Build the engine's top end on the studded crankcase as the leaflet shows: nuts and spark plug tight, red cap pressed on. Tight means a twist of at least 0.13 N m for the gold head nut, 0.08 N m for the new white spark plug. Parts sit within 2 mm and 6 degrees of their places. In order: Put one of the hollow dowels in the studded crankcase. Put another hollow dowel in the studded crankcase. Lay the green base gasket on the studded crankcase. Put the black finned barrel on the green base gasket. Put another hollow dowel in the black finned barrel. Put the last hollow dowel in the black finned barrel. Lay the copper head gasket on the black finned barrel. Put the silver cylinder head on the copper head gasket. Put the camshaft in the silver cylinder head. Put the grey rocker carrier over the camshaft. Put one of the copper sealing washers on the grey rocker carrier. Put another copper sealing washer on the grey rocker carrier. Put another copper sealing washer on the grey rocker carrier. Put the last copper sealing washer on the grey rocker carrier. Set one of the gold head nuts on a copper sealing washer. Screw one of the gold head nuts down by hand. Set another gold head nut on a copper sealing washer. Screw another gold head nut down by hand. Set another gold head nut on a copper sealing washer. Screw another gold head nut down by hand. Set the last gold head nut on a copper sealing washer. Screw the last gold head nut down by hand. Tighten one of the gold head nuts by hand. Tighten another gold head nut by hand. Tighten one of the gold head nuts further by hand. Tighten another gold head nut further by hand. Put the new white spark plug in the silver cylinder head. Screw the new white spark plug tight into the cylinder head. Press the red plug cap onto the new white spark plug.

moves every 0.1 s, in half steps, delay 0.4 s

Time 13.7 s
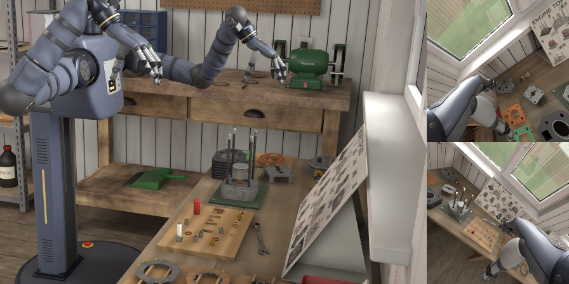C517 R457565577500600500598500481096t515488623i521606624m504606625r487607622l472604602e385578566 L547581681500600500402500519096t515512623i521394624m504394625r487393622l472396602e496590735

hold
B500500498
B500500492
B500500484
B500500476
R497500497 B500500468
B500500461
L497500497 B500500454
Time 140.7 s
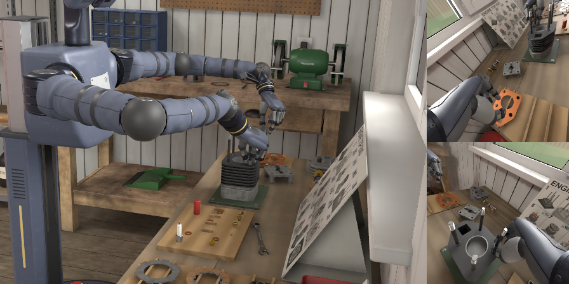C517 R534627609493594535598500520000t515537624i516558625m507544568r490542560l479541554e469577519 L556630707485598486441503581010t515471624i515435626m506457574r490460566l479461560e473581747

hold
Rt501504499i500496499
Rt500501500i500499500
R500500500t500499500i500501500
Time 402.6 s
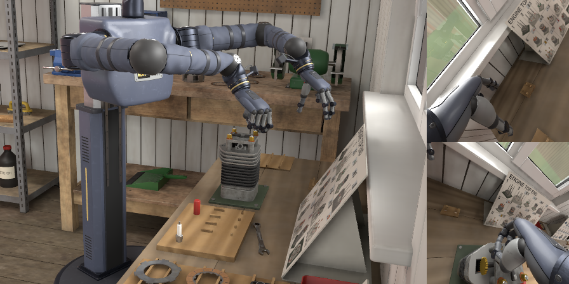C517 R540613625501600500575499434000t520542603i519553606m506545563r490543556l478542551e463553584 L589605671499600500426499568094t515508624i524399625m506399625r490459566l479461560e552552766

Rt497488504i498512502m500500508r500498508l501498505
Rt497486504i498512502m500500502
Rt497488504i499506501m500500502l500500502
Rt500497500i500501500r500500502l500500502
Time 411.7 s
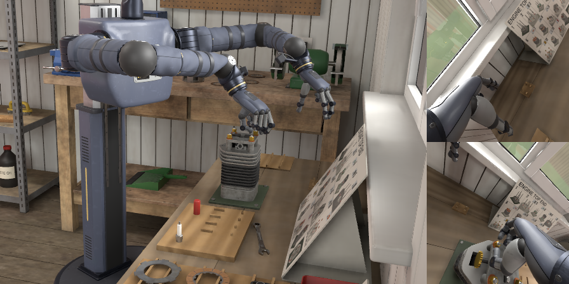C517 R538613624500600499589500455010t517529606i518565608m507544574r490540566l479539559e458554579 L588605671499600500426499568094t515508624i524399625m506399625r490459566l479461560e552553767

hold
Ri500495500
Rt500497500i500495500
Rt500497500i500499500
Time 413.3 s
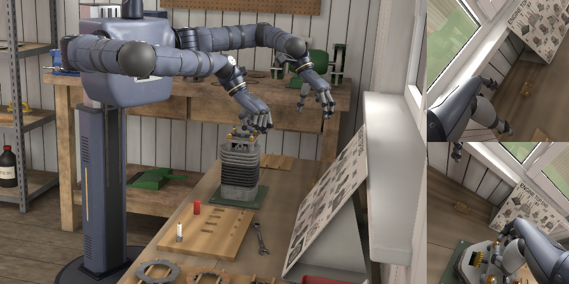C517 R538613624500600500590500456002t517534606i518558607m507544567r490540560l479539554e458554579 L588605671499600500426499568094t515508624i524399625m506399625r490459566l479461560e552553767

R499500499500506500500r499501499l500501499
R499500499500512500500
R497500500500520500500e512494511
R497500500501528499500i504481487r500502499l500501499
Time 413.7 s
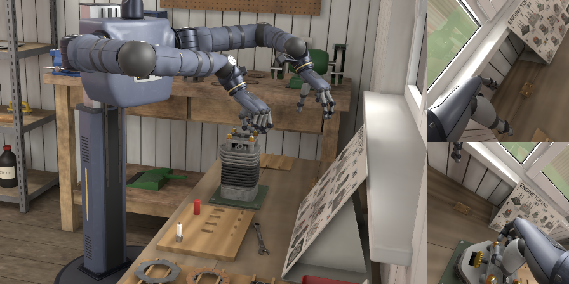C517 R538613624500600500590500456002t517535606i518558608m507544564r490541557l479540552e458554579 L588605671499600500426499568094t515508624i524399625m506399625r490459566l479461560e552553767

R497500500500534500500
R497500500501536501500
R499500501501534501500
R499500501500534500500
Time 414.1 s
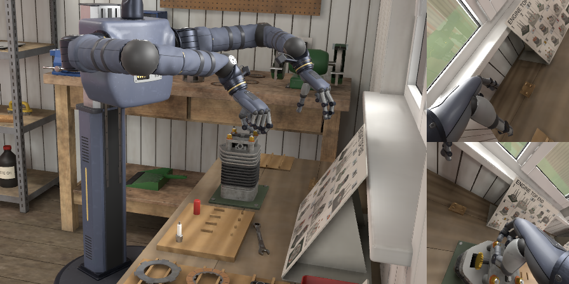C517 R538613624501600500582499443002t517535606i518558608m507545563r490542556l478541551e460553581 L589605671499600500426499568094t515508624i524399625m506399625r490459566l479461560e552553767

R499500501500534500500e522498523
R499500501500534500500
R499500501500534500500
R499500501500534500500
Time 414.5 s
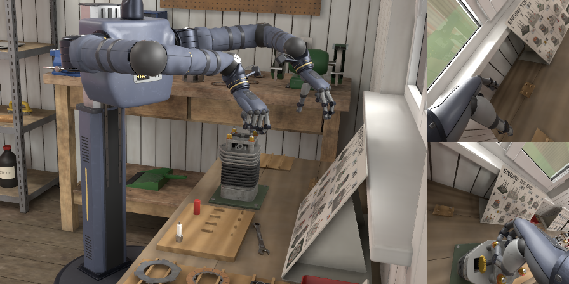C517 R538613624500600500564500423001t516535606i519557608m507545563r490543556l478542550e465554586 L588605671499600500426499568094t515508624i524399625m506399625r490459566l479461560e552553766

R499500501499532501500
R497500503499530501500
R500500503500524500500
R500500503500516500500
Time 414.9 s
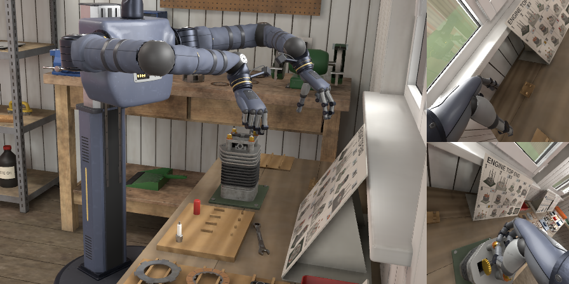C517 R538613624501600500541500409001t515535606i519557608m507545563r490543556l478542550e469555591 L588605671499600500426499568094t515508624i524399625m506399625r490459566l479461560e552553766

Rt507519488
hold
hold
Rt504510495i501490494
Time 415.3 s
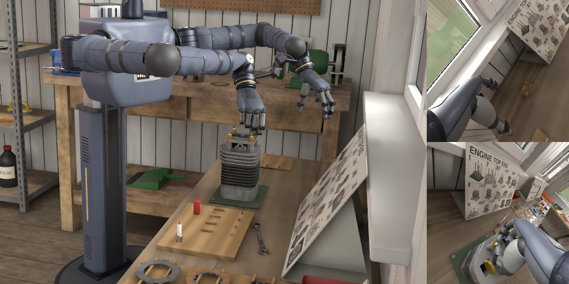C517 R538613624500600500524500403001t514535606i519557608m507545563r490543556l478542550e472556595 L588605671499600500426499568094t515508624i524399625m506399625r490459566l479461560e552553766

Rt499500500i500499500
Rt500498500i500501500
Rt500497500i500503500
Rt500495500i500504500
Rt501495501i500506500m500499503r500499502l500499501
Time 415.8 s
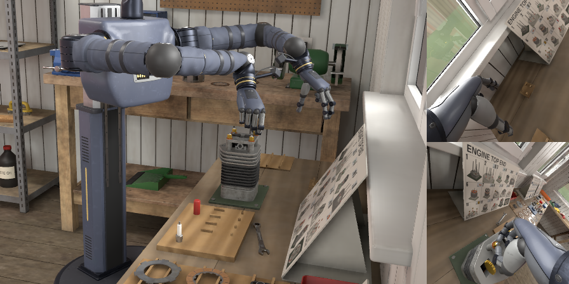C517 R537613624500600500524500403001t514535606i518558608m507545563r490543556l478542550e473556595 L588605671499600500426499568094t515508624i524399625m506399625r490459566l479461560e552553766

Rt502497500i499505500m500500506r500496504l501498505
Rt503499500m500500506r500499505l500498504
Ri499501500m500500506r500499503l501498506
Rm499499505r500501504
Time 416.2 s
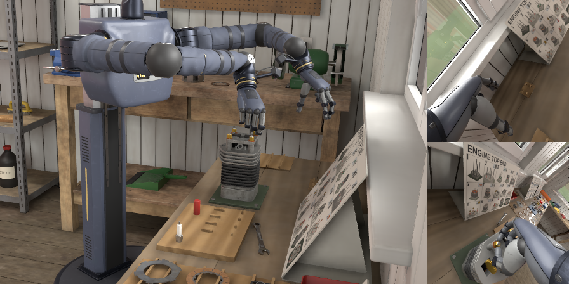C517 R538613625500600500524500403008t514530606i519562608m507544563r490543556l478542551e473556595 L588605671499600500426499568094t515508624i524399625m506399625r490459566l479461560e552553767

Ri500499500m499499504l501499504
Rm500500503r500501503
Rr500500502
R500490500
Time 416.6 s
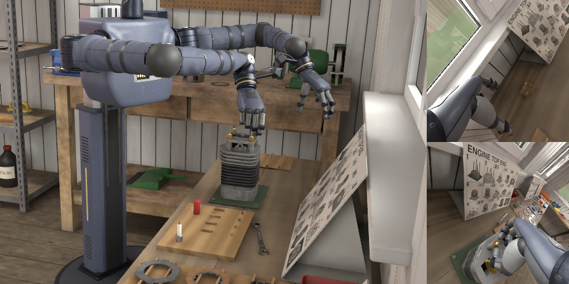C517 R538613625500600500524500403010t517529606i518565608m507544571r490541561l479539557e473556595 L588605671499600500426499568094t515508624i524399625m506399625r490459566l479461560e552553767

R499474499r500499501e497470500
R494468497500492500500r500499501e490454493
R487472494500480500500e479456481
R481480488500470500500r500499501
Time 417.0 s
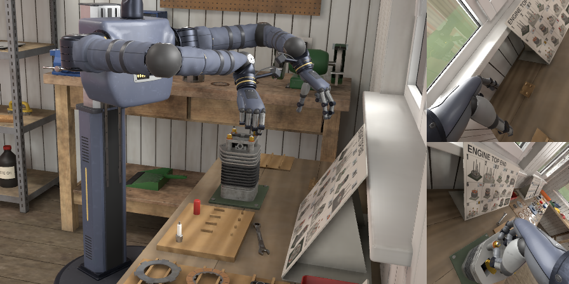C517 R538612625500600500524500403010t517529606i518564608m507544574r490541564l479539559e473556595 L588605671499600500426499568094t515508624i524399625m506399625r490459566l479461560e552553767

R479486487501466501500r500500501
R479490487501464501500
R479492487500462500500
R479496487500462500500
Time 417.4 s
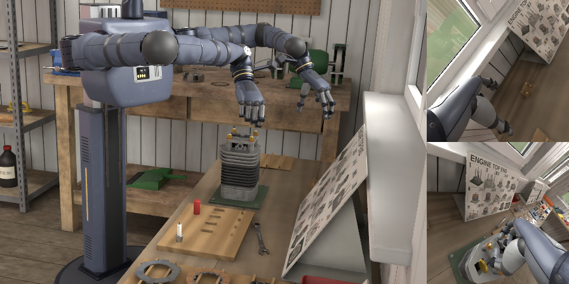C517 R535606623500600499537499407010t517529606i518564608m507544574r490540565l479539559e468547591 L588605671499600500426499568094t515508624i524399625m506399625r490459566l479461560e552553766

R478498486500464500500
R478500486500464500500
R479500487500462500500
R478500488500462500500
